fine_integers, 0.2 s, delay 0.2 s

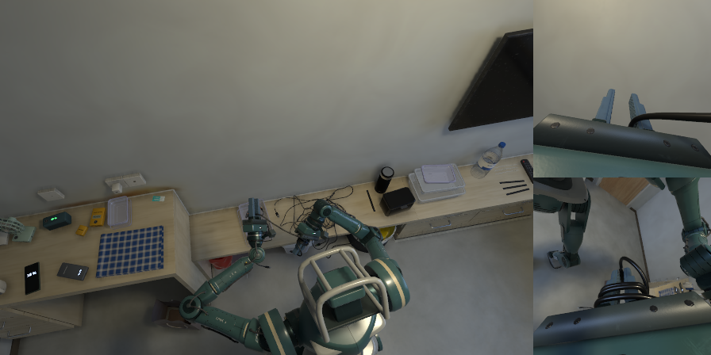R 321 4 590, -40 74 -54, 11 62 77, 9. L 532 91 745, 88 -35 34, 12 -52 -85, 26. Base. Camera -92 217 1998, 48 -15 -86, -40 -91 -7
32139,406,59024,1082,-24443,-12016,873,53182,9092,74520,-11262,10398,-20269,2650,0,0,0

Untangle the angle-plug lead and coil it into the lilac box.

27038,2002,72490,3911,-18772,-16975,0,53288,8755,74266,-12762,10170,-22559,2625,17,-23,-1
